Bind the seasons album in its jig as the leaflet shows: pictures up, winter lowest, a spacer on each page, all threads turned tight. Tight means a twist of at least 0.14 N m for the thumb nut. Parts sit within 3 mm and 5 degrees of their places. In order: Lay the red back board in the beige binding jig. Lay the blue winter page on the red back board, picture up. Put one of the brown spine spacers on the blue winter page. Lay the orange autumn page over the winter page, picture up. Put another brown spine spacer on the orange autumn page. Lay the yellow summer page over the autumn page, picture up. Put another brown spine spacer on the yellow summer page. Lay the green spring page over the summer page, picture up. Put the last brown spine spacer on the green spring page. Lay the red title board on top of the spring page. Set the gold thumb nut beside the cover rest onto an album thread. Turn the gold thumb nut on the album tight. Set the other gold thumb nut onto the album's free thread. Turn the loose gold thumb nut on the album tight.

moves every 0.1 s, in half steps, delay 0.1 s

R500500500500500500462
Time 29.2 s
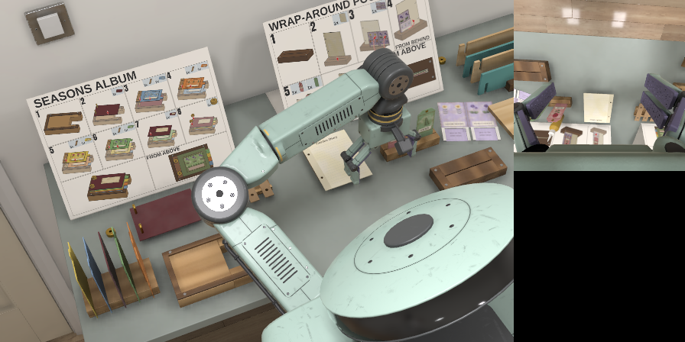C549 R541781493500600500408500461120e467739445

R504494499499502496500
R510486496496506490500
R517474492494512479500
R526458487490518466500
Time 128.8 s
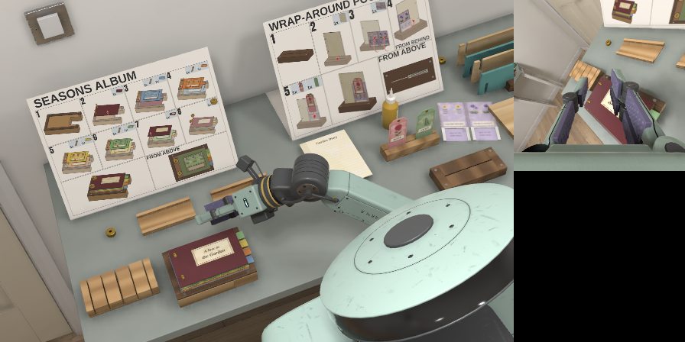C549 R450793480419558509541545579034e576796459

R437466521555452462500
R437480521552448462500
R439496519546444465500
R437504521544442465500
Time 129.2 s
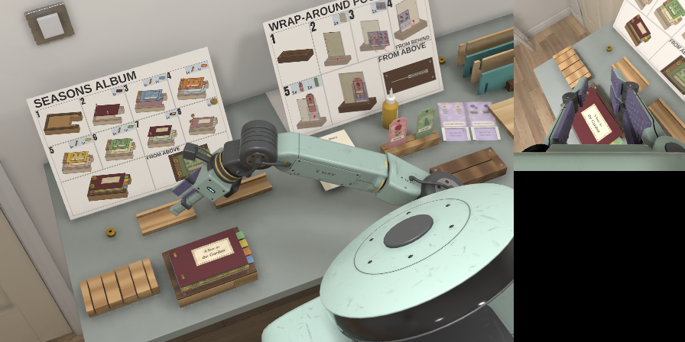C549 R437786485434575508514501599034e557775472

R439508519541440464500
R439506519539436463500
R439506519534434466500
R439508519531432466500
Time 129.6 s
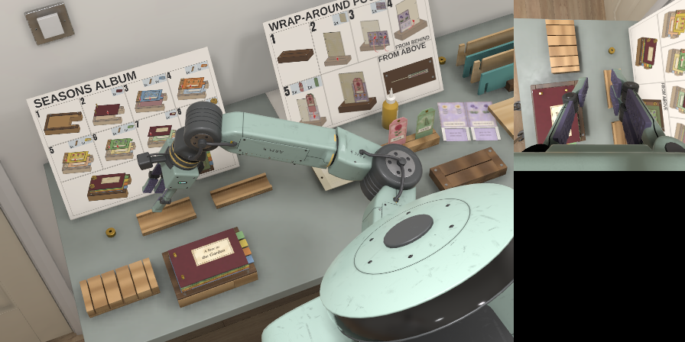C549 R424788489453588505466476591034e534763476

R439508519525430465500
R440506521522430465500
R437508521518426467500
R439512519515426469500
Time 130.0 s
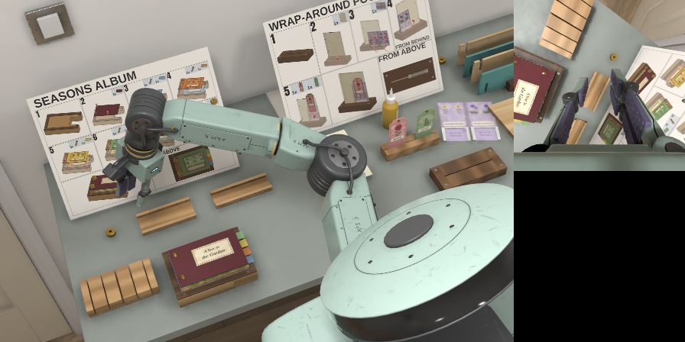C549 R411789493475597502420478556034e507756473

R447524517512426472500
R456540514508428476500
R466564513505442482500
R474578511503464486500
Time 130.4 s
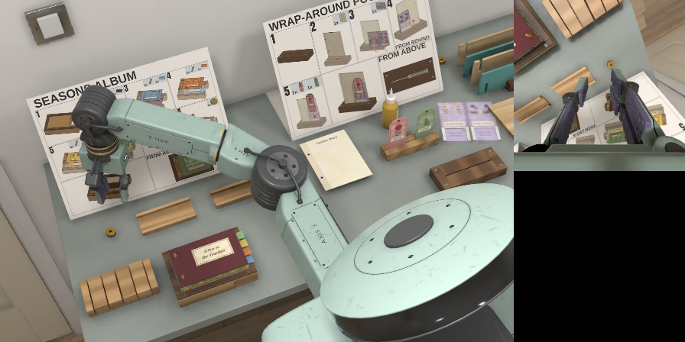C549 R400795496494600499400494507034e484756465

R484570509502482490500
R489546505502494496500
R496524504
R499508501
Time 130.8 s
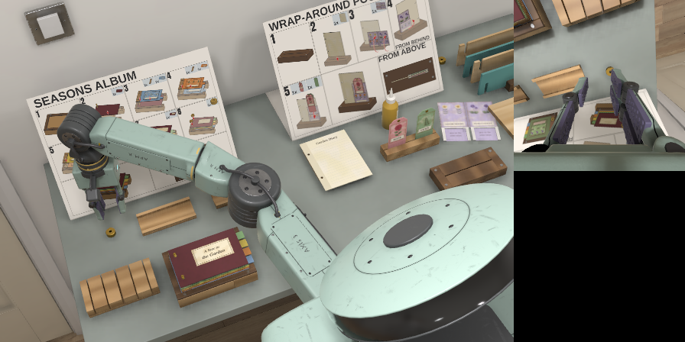C549 R397807497500600500400500494034e479761463

hold
hold
B502502500
R500500500499500499500 B508508500
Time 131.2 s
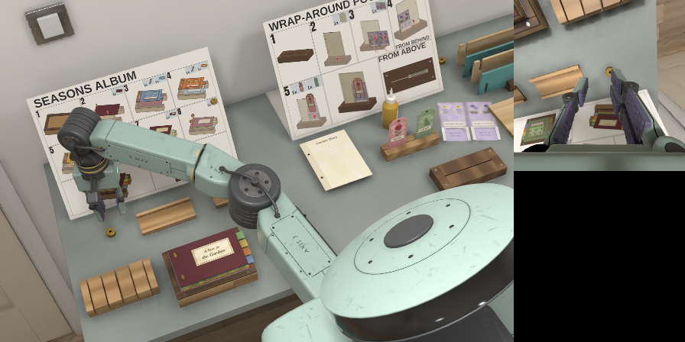C549 R396808498500600500400500494034e479761463

B514514500
B514515500
R497504500 B508508500
hold
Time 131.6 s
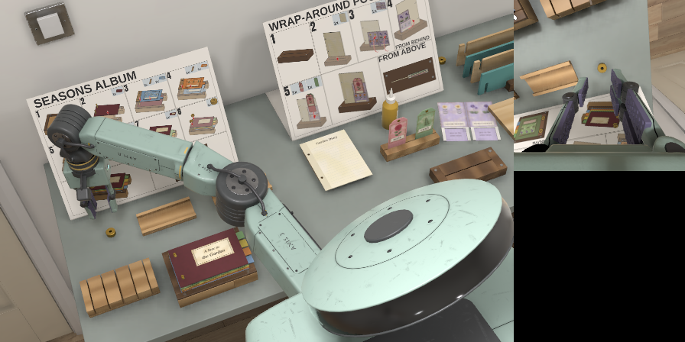C549 R389808500501600499400501494034e471761465

hold
hold
hold
hold
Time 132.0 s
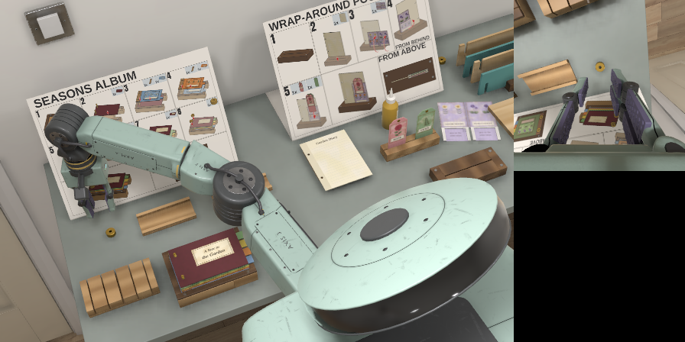C549 R390808500500600500400500494034e472761465

hold
R500514500
R500530500
R500550500
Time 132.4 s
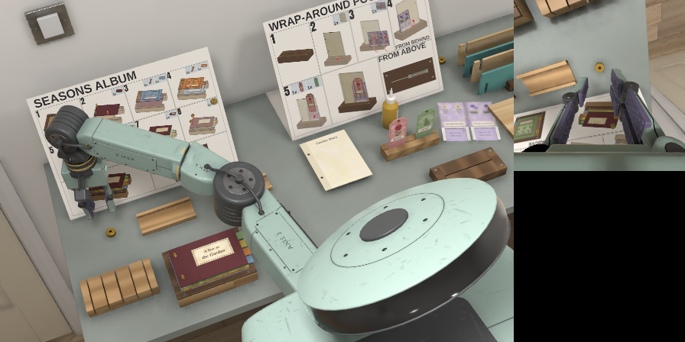C549 R390811500500600500400500494034e472763466

R501562501
R501558501
R501542501
R500520500
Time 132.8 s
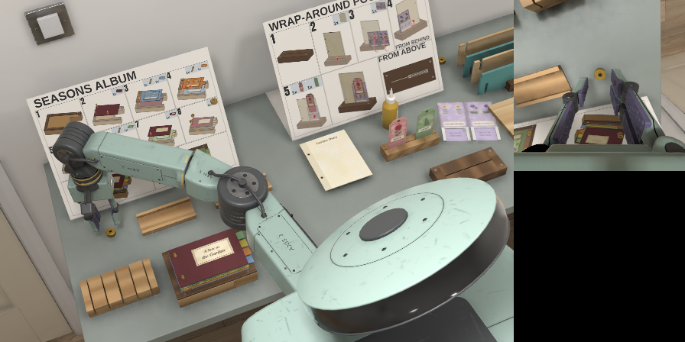C549 R390822500500600500400500495034e474768467

hold
hold
R499508499
R499518499
R499528499
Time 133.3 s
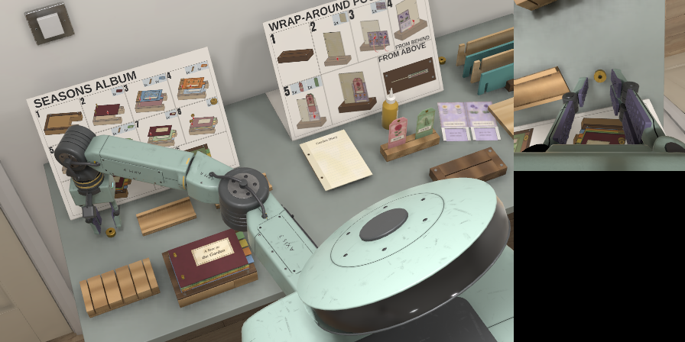C549 R390824500500600500400500494034e474770467

R499530499
R500526500
R500516500
hold
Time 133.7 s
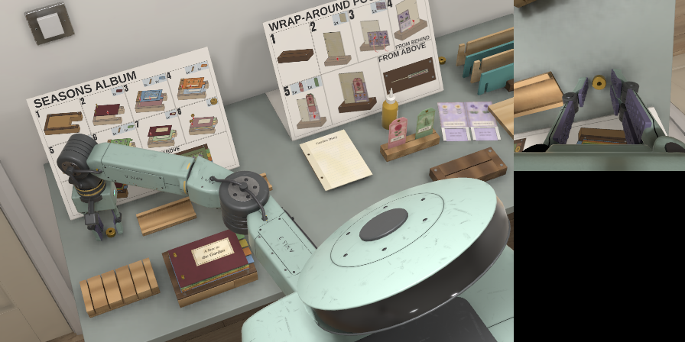C549 R390829500500600500400500494034e474772468

hold
R500500500500500500478
hold
hold
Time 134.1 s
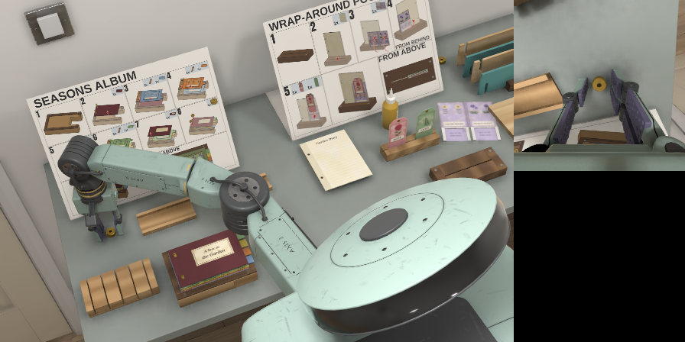C549 R390830500500600500400500494033e474772468

hold
hold
hold
hold
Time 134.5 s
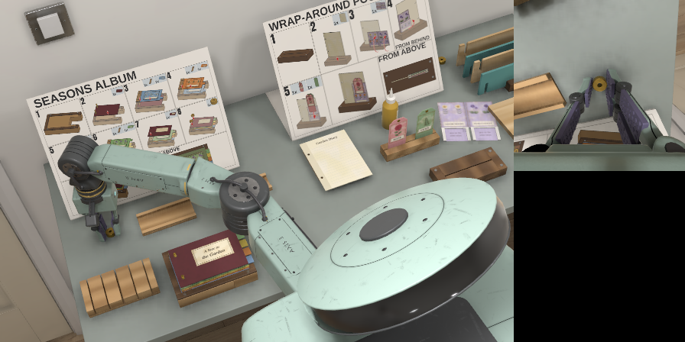C549 R390830500500600500400500494021e474772468

hold
R501486501
R503468500
R507444496
R516428491500498500500
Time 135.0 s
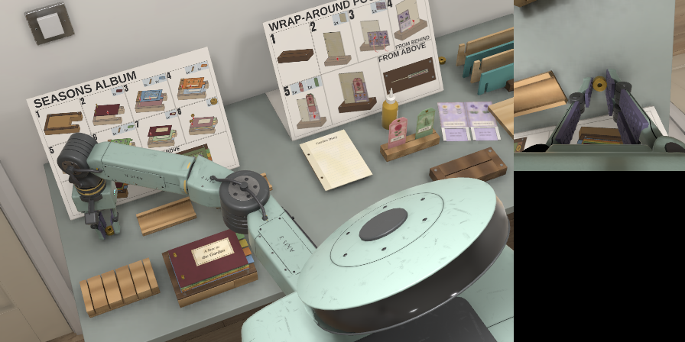C549 R390825500500600500400500494020e475769468

R529424481500486500500
R543432473499468499500
R556446463499440499500
R566458454499416499500
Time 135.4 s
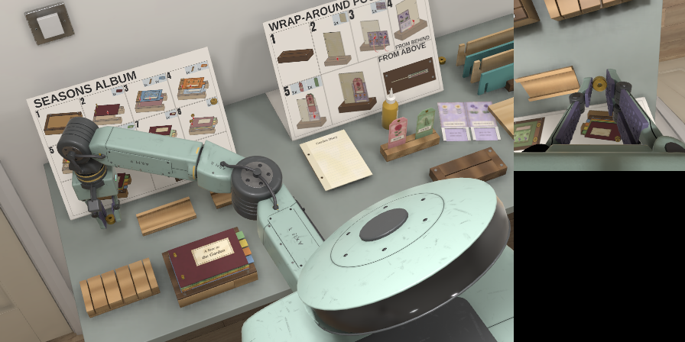C549 R397811495500600500402500478020e485762472

R574476450499404499500
R579488447497400500500
R579498447496402498500
R577502447497406497500
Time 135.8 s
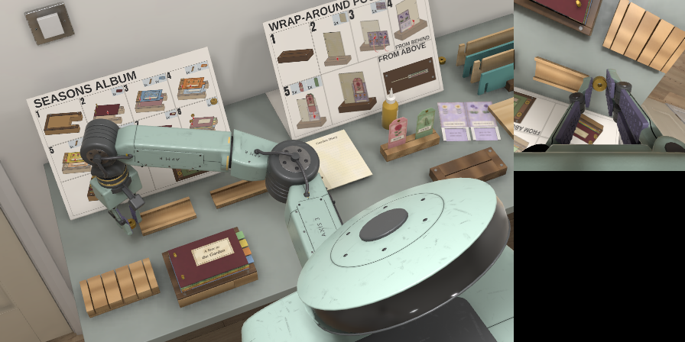C549 R413806485499600501438500421020e504761477

R568508453499426499500
R561514459499450499500
R543516470499476499500e538522505
R525516482499492499500
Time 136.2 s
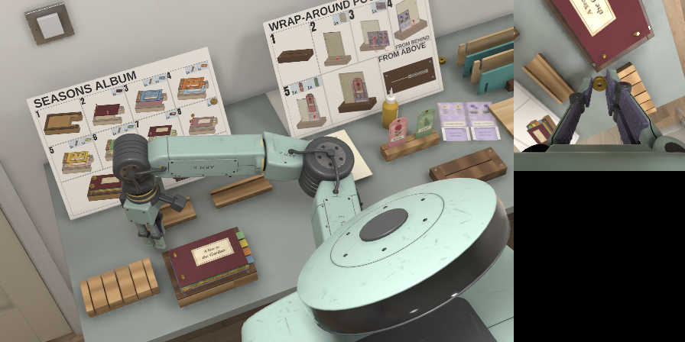C549 R426807475500600501480501402020e516765479

R512512492
hold
R500500500
hold
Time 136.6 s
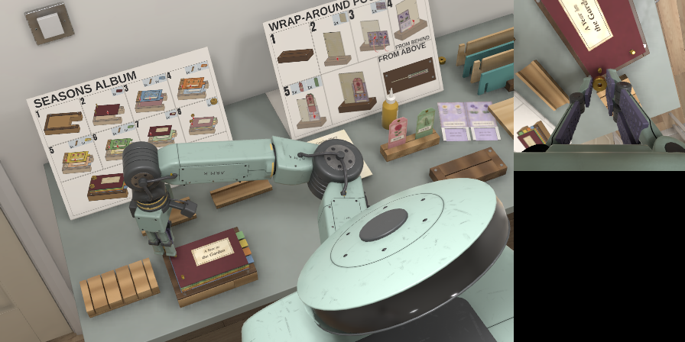C549 R429809474500600500482500402020e517766479

R500500500
R504504499
R510508499
R513514499
R514516498
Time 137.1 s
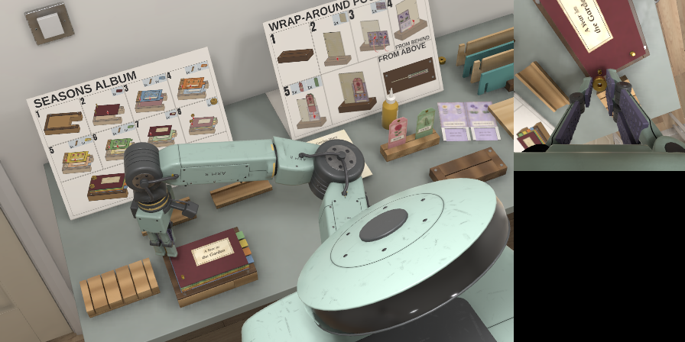C549 R430810474500600500482500402020e519767479

R509516497
R504514499
R501512499
R500508500
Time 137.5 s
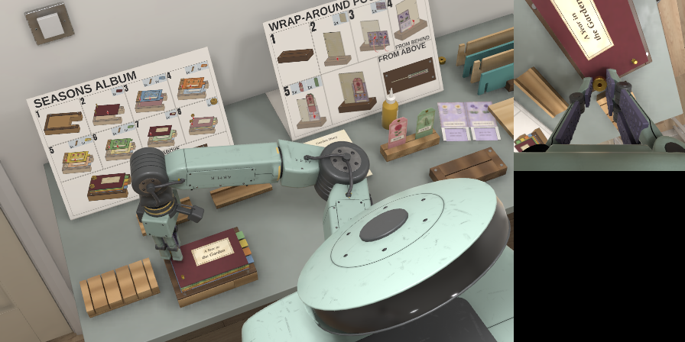C549 R432814473500600500482500402020e520769479

R500506500
hold
R500502500
hold
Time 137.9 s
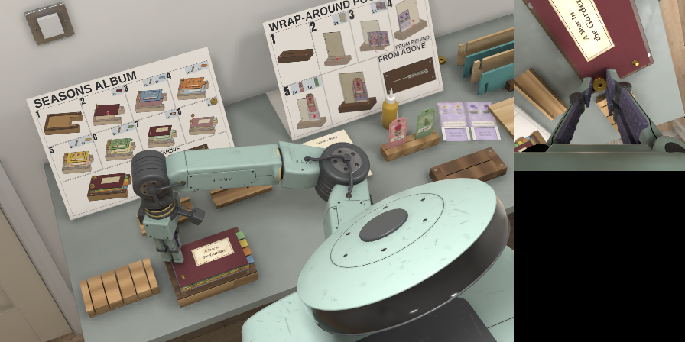C549 R432815473500600500482500402020e520769479

hold
R500500500500548500500
R500500500500596500500
R500500500500618500500
R500500500500620500500
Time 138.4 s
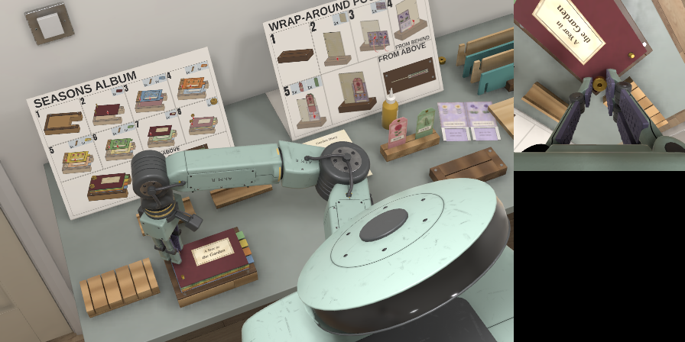C549 R432815473500600500442500418020e521767479

R500500500500620500500
R500500500500618500500
R500500500500618500500
R500500500500618500500
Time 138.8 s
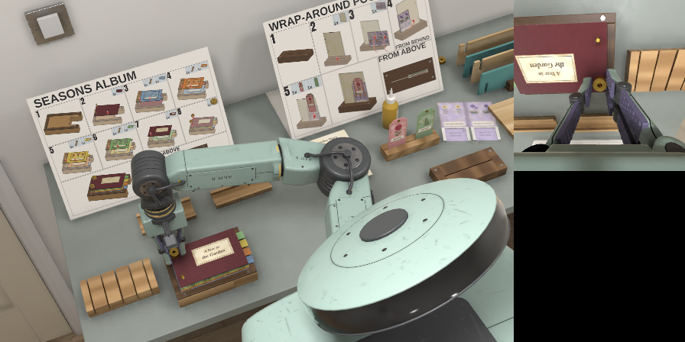C549 R431815473500600500400500491020e521763479

R500500500500616500500e499490499
R500500500500620500500
R500500500500620500500
R500500500500616500500
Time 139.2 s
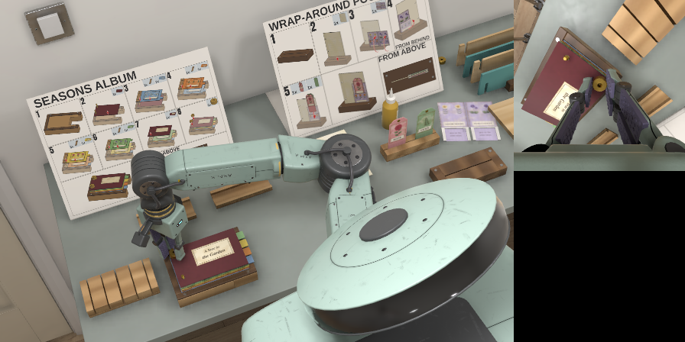C549 R431815473500600500428500569020e521760478

R500500500500620500500
R500500500500618500500
R500500500499618499500
R500500500499618499500
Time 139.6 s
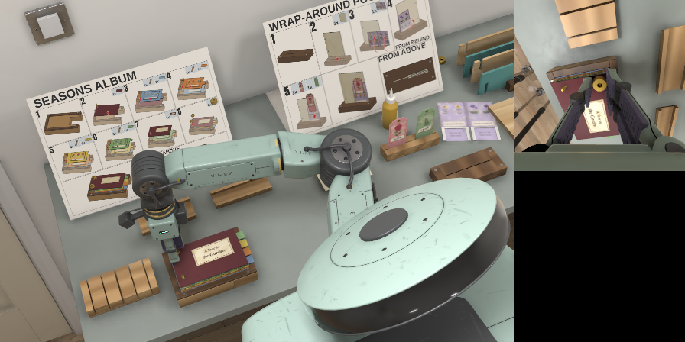C549 R431815473500600500505500600020e522756477

R500500500501618499500
R500500500501616499500
R500500500500618500500
R500500500500620500500
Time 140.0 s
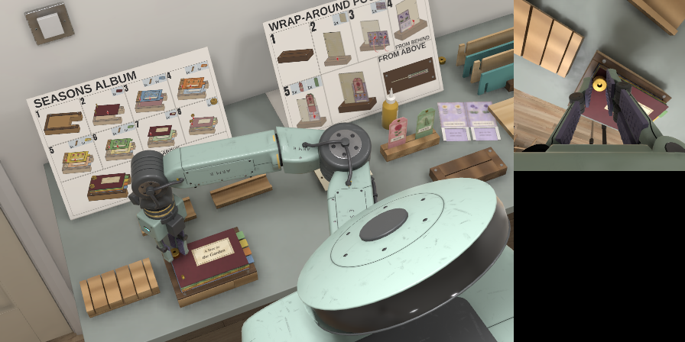C549 R431815473500600500579500561020e522750476

R500500500500618500500e499476493
R500500500500618500500e499496499
R500500500500616500500e499506501
R500500500499620499500
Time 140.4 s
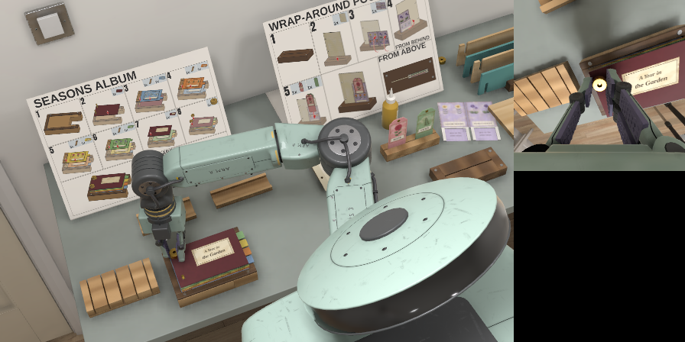C549 R431815473500600500598500480020e522747475

R500500500499620499500
R500500500500612500510
R500500500500570500508
R500500500500526500500
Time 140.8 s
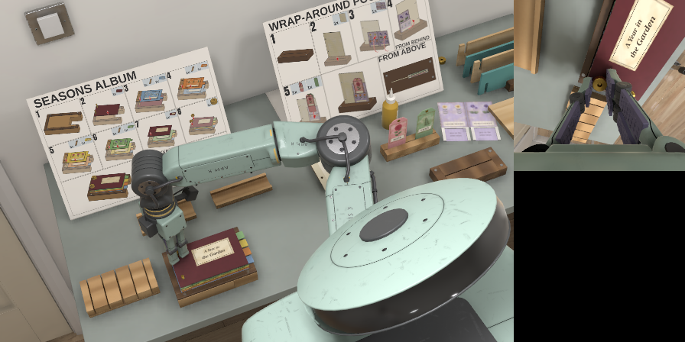C549 R431815473500600500553500415023e521742473

hold
R500500500500492500500
R500502500500452500500
R500502500500408500500e501532513
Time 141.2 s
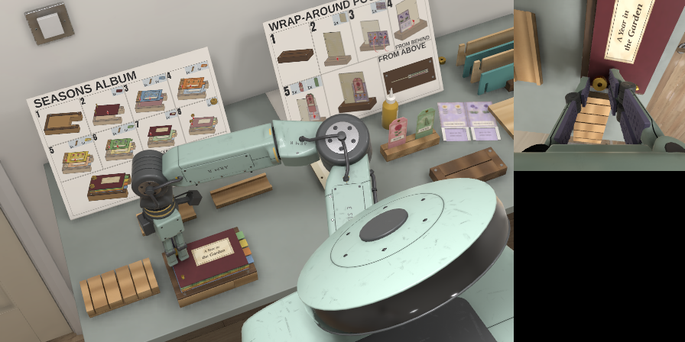C549 R431815473500600500554500416029e521743473

R500502500500388500500
R500500500500384500500
R500500500500382500500
R499500499500380500500
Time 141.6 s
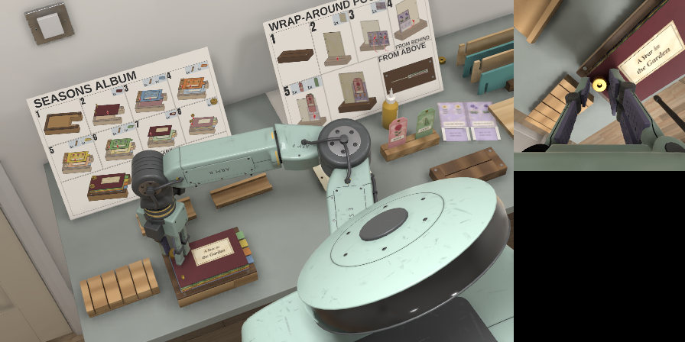C549 R431815473500600499598500480029e521750476

R500500500500380500500
R500500500500384500500
R501500499500384500500
R500500497499380501500
